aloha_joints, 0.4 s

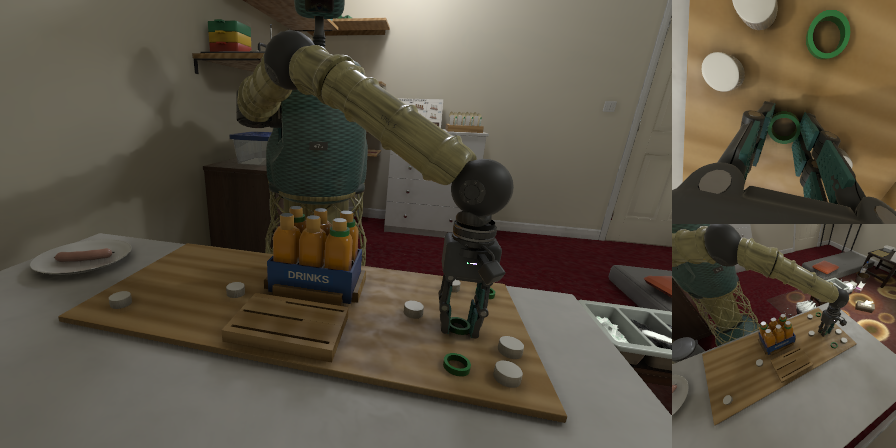R joints 105 -15 39 52 -40 -62 64, 876 235 34, 0 0 -100, -29 -96 0, 34. Torso joints 558. Camera 1374 -22 373, -95 7 -32, 7 100 3
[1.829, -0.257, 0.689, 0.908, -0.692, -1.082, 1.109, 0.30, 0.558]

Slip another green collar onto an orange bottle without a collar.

[1.901, -0.233, 0.699, 0.969, -0.667, -1.093, 1.112, 0.22, 0.558]
